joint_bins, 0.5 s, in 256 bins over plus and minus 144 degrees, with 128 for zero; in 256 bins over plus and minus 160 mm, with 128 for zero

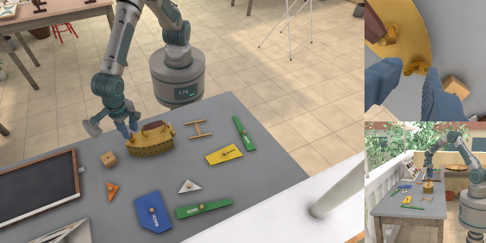R joints 37 37 89 0 55 104, 509 -368 140, -1 0 -100, 63 -78 -1, 29. Torso joints 151. Base. Camera 1075 -297 793, -64 18 -75, 32 95 -4

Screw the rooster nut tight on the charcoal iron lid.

127 127 129 128 127 73 82 128 128 128 128
